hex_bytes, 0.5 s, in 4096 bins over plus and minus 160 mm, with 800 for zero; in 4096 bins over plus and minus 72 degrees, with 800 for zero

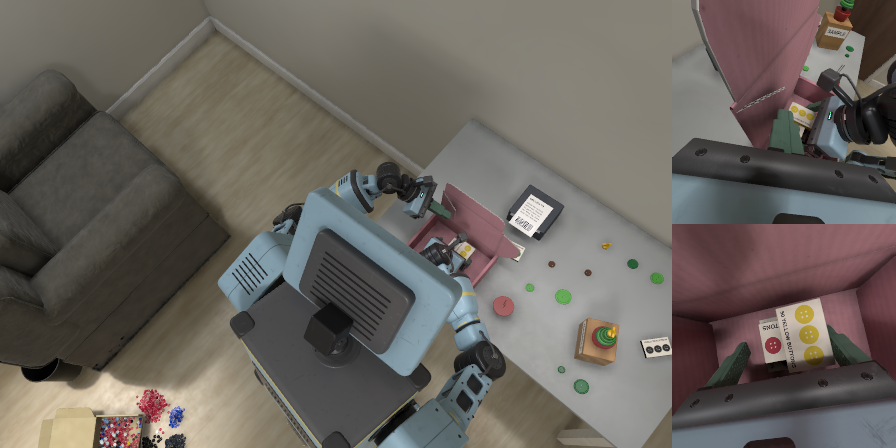R 108 1671 532, 33 87 36, 74 0 -67, 100. L 85 1534 602, 74 58 -34, -42 1 -91, 0. Base. Camera 1689, -14 92 36, 99 15 0

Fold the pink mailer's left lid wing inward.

8008008008008008001667F08AD702800810807FFF800800800
